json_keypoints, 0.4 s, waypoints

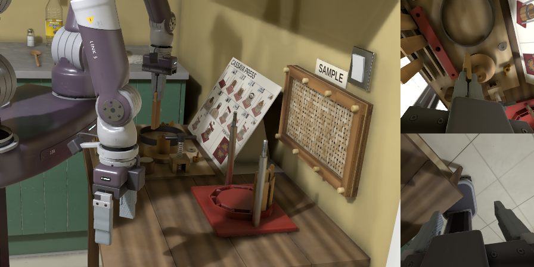R 311 -158 143, 0 0 -100, 0 -100 0, 94. L 136 554 186, -2 -1 -100, 100 -7 -2, 7. Base. Camera 653 -962 624, -23 92 -33, 96 26 7
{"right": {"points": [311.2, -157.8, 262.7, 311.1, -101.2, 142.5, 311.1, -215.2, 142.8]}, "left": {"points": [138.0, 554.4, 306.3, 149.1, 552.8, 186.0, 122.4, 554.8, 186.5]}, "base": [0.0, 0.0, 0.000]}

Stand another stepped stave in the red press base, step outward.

{"right": {"points": [311.4, -158.1, 262.6, 311.1, -101.3, 142.5, 311.1, -215.3, 142.7]}, "left": {"points": [252.0, 548.4, 321.8, 259.6, 543.1, 201.7, 243.1, 554.5, 201.8]}, "base": [0.2, -0.2, -0.001]}
